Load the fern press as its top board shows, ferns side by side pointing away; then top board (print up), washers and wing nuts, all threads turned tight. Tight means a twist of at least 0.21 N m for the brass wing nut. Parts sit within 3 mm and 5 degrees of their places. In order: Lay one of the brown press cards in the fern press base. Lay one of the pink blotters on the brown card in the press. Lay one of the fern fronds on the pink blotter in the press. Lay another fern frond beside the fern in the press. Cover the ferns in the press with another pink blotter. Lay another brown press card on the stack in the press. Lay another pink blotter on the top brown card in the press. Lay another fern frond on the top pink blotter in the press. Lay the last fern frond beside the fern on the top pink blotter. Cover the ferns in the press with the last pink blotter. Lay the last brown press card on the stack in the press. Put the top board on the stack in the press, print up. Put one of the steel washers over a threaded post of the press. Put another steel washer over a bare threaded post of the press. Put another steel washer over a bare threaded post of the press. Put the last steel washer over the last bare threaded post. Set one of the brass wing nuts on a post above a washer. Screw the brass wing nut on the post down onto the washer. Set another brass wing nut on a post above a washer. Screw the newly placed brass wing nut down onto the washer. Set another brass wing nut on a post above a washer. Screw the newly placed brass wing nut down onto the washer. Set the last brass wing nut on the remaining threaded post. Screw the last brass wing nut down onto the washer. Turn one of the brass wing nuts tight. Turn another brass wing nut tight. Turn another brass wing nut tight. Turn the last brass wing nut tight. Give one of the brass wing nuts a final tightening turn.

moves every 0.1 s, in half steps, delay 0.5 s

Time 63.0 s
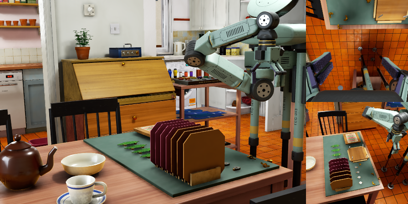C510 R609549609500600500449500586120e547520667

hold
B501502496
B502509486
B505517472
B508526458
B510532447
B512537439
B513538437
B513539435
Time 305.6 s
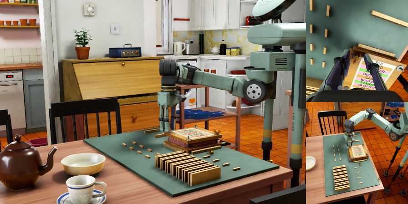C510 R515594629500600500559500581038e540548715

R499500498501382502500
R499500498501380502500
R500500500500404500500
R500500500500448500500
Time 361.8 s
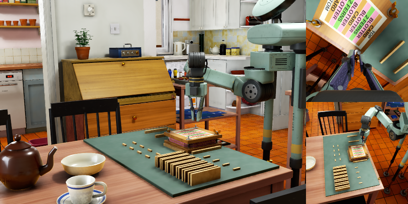C510 R546587648500600499407500536011e555547736

R500512500
R500510500
R500512500
R500500500
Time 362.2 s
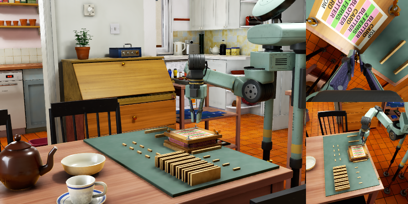C510 R546590648499600500407500537011e556548736

hold
hold
hold
hold
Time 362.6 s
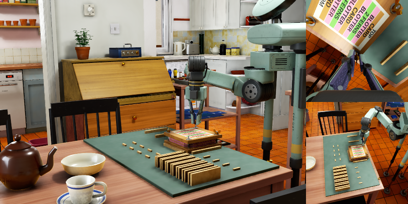C510 R546591648499600500407500537011e556549736

hold
R500502500
R500506500
R500510500
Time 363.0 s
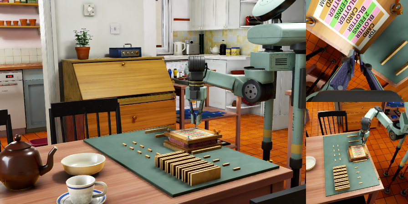C510 R546591648500600500407500536011e556549736

R500514500
R500500500
hold
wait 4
R500502500
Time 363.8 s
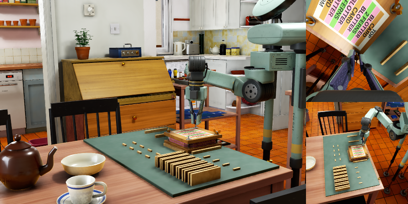C510 R546591649499600500407500537011e556549737

R500506500
R500510500
R500514500
R500500500
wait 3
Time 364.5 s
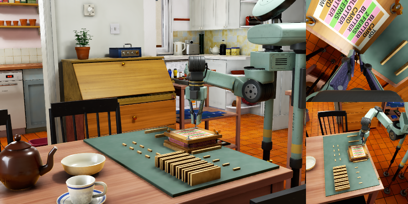C510 R546591648499600500407499537011e556549736

hold
hold
hold
R499498498
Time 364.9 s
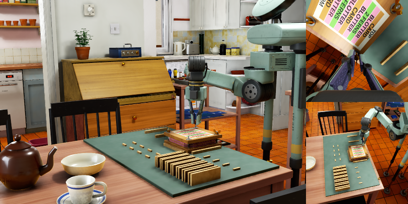C510 R546591648500600500407500536011e556549736

hold
R497498500
R497498500
R498498497
R499502496
R499508498
R500512500
R500514500
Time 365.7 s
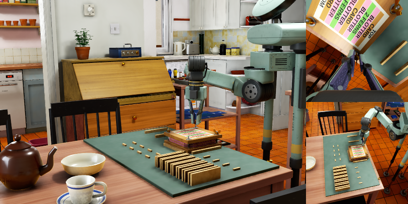C510 R546591648500600500407500536011e555549736

R500500500
hold
hold
hold
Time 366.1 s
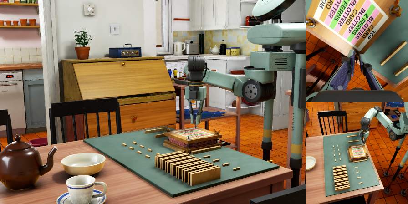C510 R545591648500600500407500537011e555549736

hold
hold
hold
hold
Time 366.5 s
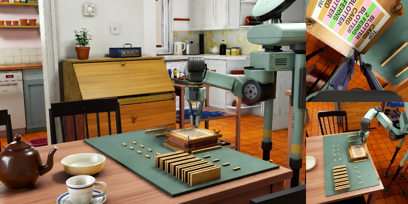C510 R545592648500600500407500536011e555549736

hold
R501502502
R501504502
R500508500
R498510501
R500508500
hold
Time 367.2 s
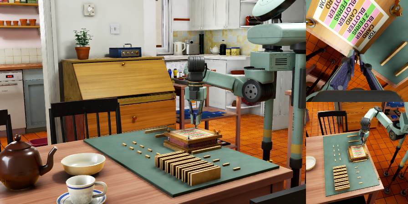C510 R545591648500600500407500537011e555549736

hold
R500500500500548500500
R500500500500598500500
R501502502500626500500
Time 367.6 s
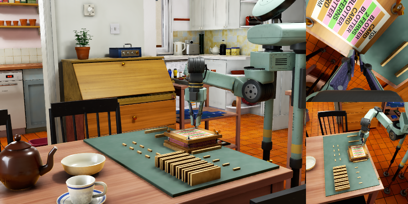C510 R545593648500600500407500536011e555550736

R500502500500628500500e523440506
R500502500500628500500
R502502499500628500500
R502502499498628501500e516466499
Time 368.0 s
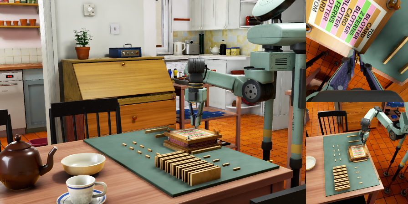C510 R545593648500600500416500555011e556549736

R502502499498630501500e512480504
R500502500498628501500e503498500
R500502500499628498500e501500502
R499502498499626498500e498504501
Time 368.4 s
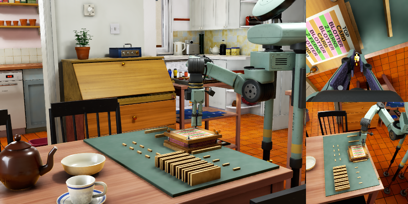C510 R545593648500600501490499599011e560537737

R499502498498628501500e498506501
R499502498498630501500e502498499
R499502498500628500500e498502501
R499502498500628500500e502496499
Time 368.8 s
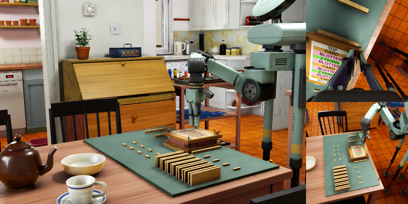C510 R546593648500600501571500570011e562532737

R499502498500628500500e498504501
R499502498500626500500e495512503
R499502498500626500500e498502501
R498502501500626500500e498506501
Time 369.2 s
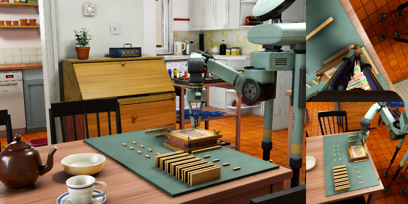C510 R546593648500600500599500489011e562532737

R498502501500628500500e501500502
R498502501500626500500e500502500
R498502501501628502500e500502503
R498502501500628500500e503496500
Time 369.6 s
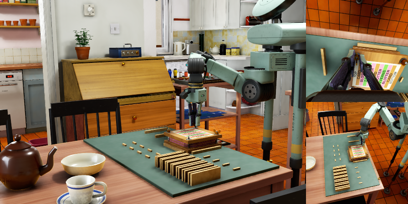C510 R545593648501600500554500416011e562532737

R498502501500628500500e503494500
R500502500500626500500e506488498
R500502500500620500500
R500502500500578500500
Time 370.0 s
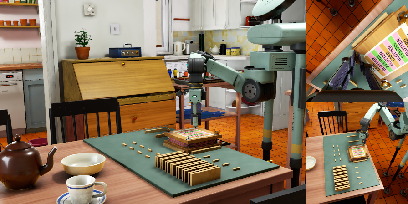C510 R545593648500600500468500405011e562532737

Re504488499
R500502500500506500500
hold
hold
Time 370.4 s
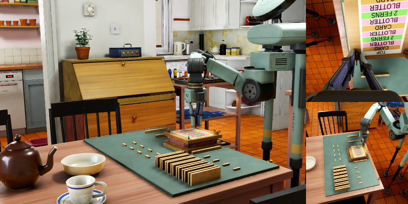C510 R545593648500600500406500466011e563531737

R500502500500498500511
hold
hold
hold
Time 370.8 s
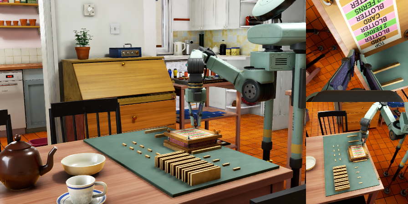C510 R545593648500600500401500490011e564527736

R500500500500492500515
R500500500500452500500
R500500500500410500500
R500500500500384500500e473560504
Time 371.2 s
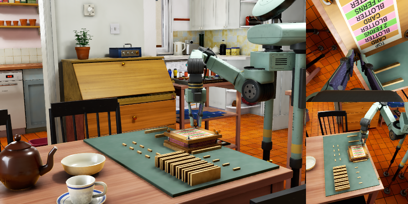C510 R545594648500600500401500489020e564527736

R500500500501378502500
R502500499500380500500
R502500499500378500500e475556493
R499500498500382500500
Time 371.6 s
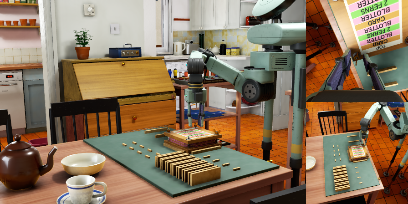C510 R545594648500600500405500469037e564529736

R500500500501380502500e493516497
R500500500501378502500e499500498
R501498502500380500500e503490498
R500500500500378500500e498508501
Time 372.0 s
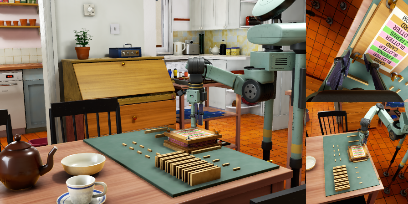C510 R545593648500600500460500408038e559540737

R501500502500378500500e503496500
R502500499500380500500e498506501
R500500500502380499500e501492502
R500500500500378500500e499502498
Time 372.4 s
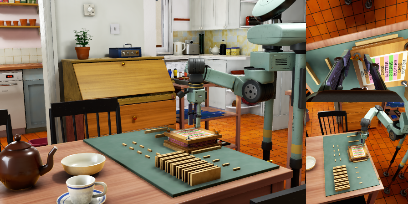C510 R545593648500600500542500409038e557546737

R500500503501378502500e503494500
R500500503500380500500e500504500
R498500501500382500500e503496500
R500500500500378500500e499504498
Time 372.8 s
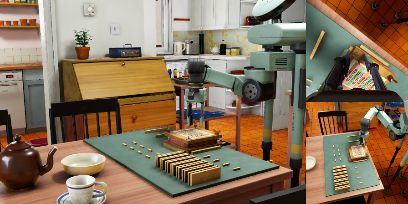C510 R546593648500600500596500471038e557546737

R500500500501378502500e501496502
R500500500500380500500e498504497
R498500501502382499500e500492497
R497500500500382500500e499502498
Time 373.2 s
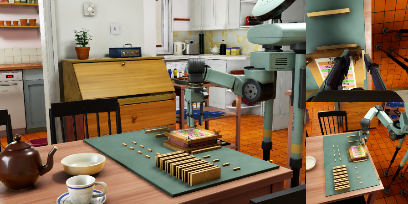C510 R545593648500600500585500553038e557546737

R499498498500380500500e500496500
R500500500500378500500
R500500500500378500500e488530494
R500500500500380500500
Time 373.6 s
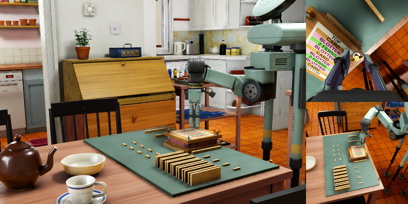C510 R545593648500600500516500599038e557546737

R500500500501390502500
R500500500501426502500
R499500498500470500500
hold
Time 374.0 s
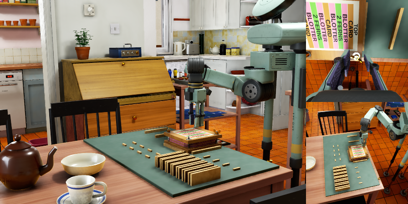C510 R545593648500600500436500577038e556547737

R500500500
R500500500500500500483
hold
R500500500
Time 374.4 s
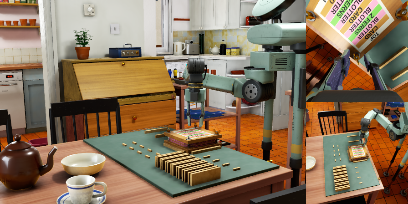C510 R545593648500600500403500526038e554555735

hold
hold
hold
R500500500500508500479
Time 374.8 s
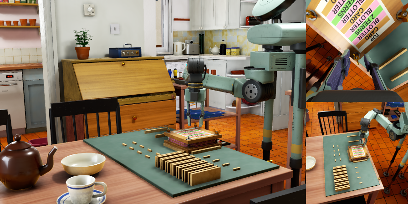C510 R545593648500600500403500524035e553555735

R500500500500548500500
R501500502500590500500
R501500502500616500500
R500500500500620500500e520444508
R500500500500620500500
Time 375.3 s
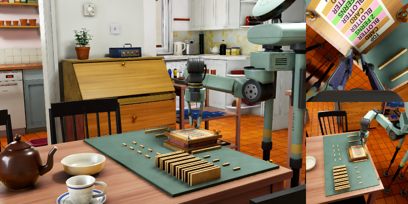C510 R545593648500600500403500524021e553555735

R501500502500620500500
R501500502500620500500
R501500502500620500500
R500500500500618500500
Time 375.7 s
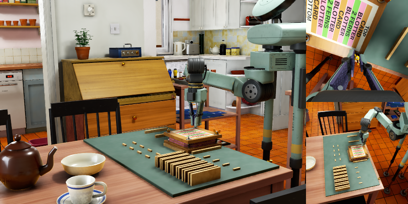C510 R545593648500600500427500569012e555550736

R500500500498620501500e513476501
R500500500498620501500e504496502
R500500500498622501500e501502502
R500500500498620501500e500506503
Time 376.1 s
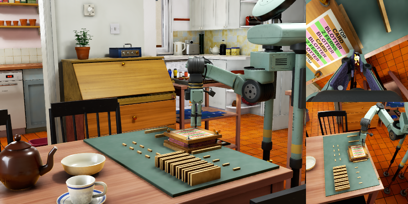C510 R545593648500600500504500600011e560538737

R500500500498620501500e503498500
R500500500500622500500e498504501
R500500500500620500500e501500502
R500500500498622501500e501504502
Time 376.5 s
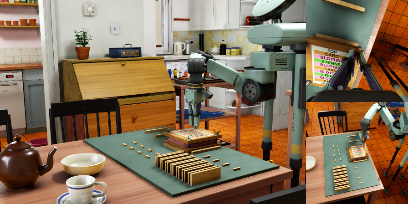C510 R545593648500600500578500563011e562532737

R500500500500620500500e498506501
R500500500500622500500e500500500
R500500500500620500500e502496499
R500500500500620500500e504490499
